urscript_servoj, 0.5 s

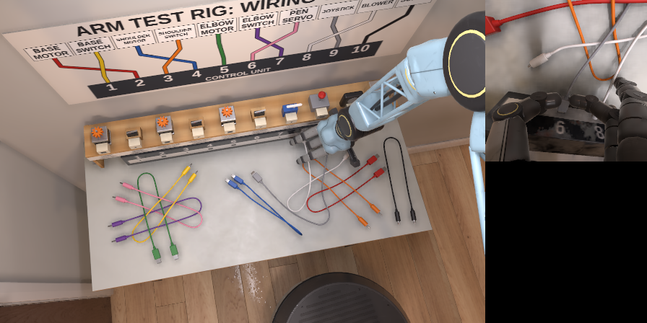R joints 5 63 2 108 -11 -1 -88, 692 -24 28, 19 3 -98, -8 100 1, 12, tips 0 -20 158, 30 94 177, 0 15 160, -30 94 177. Torso joints 766. Base. Camera 362 338 1157, 28 -8 -96, -27 -96 0
servoj([0.0886, 1.0928, 0.0411, 1.8851, -0.1904, -0.0220, -1.5354])
rq_move(235)
set_thumb([0.000, -0.020, 0.158])
set_index([0.030, 0.094, 0.177])
set_middle([0.000, 0.015, 0.160])
set_ring([-0.030, 0.094, 0.177])
set_torso([0.766])
set_base([0.000, 0.000, 0.0000])

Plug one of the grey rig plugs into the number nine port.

servoj([0.0918, 1.0945, 0.0444, 1.8709, -0.1928, -0.0102, -1.5357])
rq_move(255)
set_thumb([0.000, -0.006, 0.150])
set_index([0.030, 0.095, 0.176])
set_middle([0.000, -0.008, 0.146])
set_base([0.000, 0.000, -0.0002])
